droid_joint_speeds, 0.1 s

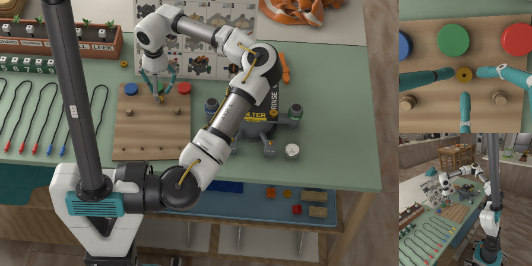R joints 128 37 -111 97 -72 82 -4, 570 -97 50, 1 0 -100, -50 -86 -1, 35, tips 0 -24 199, 21 12 199, -21 12 199. Torso joints 174. Base. Camera -538 -305 1411, 57 4 -82, 4 -100 -2

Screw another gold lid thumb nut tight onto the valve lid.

[-0.04, -0.01, -0.02, 0.01, -0.03, -0.05, 0.02, 0.80, 0.000, 0.000, 0.000, 0.000, 0.000, 0.000, 0.000, 0.000, 0.000, 0.000, 0.000, 0.000, 0.00]
